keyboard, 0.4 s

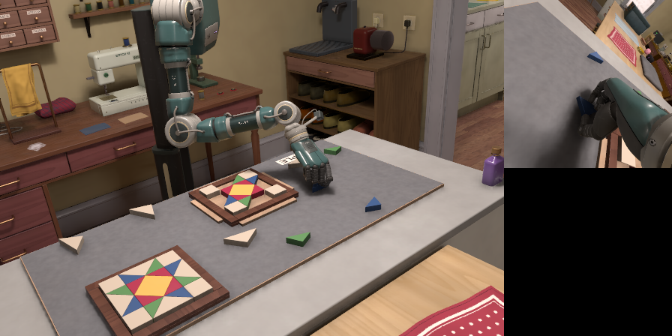R 132 645 1225, 0 100 0, 55 0 -83, 16, tips 17 24 107, 17 67 108, 7 44 74, -10 40 66, -22 39 59. Base. Camera 664, -4 42 90, 100 9 0

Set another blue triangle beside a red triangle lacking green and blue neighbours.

> a1 x4 thumb 0 3 -1 index 0 -3 -1 middle 0 0 -4 ring 0 1 -2 little 0 1 -2
